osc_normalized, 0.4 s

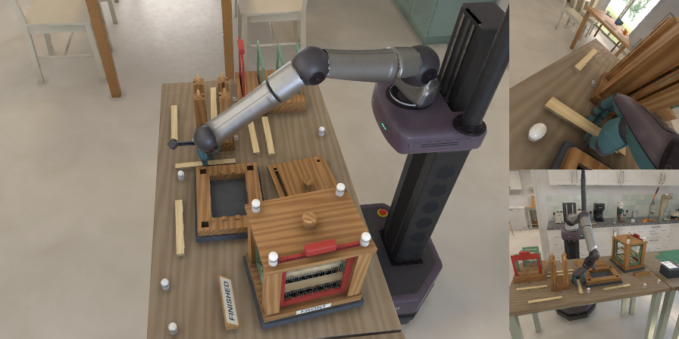R 694 -16 836, 0 0 -100, 1 -100 0, 20, tips 15 28 124, 23 63 125, 6 64 125, -10 40 66, -21 39 59. Base. Camera 643 1077 1915, -7 -69 -72, -99 10 0

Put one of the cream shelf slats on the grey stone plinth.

[0.000, 0.000, 0.000, 0.000, 0.000, 0.000, 0.96, 0.017, 0.155, -0.060, -0.011, -0.060, -0.022, -0.005, -0.060, -0.029, 0.002, -0.001, -0.014, 0.003, 0.000, -0.017, 0.000, 0.000, 0.000]
